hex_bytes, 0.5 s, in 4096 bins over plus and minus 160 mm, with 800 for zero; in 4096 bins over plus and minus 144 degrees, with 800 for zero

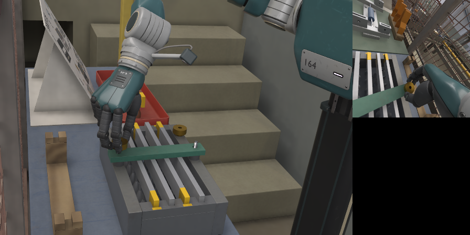R -68 422 762, -1 100 -1, -44 -1 -90, 24, tips 15 27 124, 24 65 125, 6 66 125, -10 42 56, -22 41 51. Base. Camera 549, 4 43 90, 100 -10 0

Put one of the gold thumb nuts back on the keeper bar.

7F77F982280980195EE8D8008008007F27F97F3800800800800800800800800800800800800
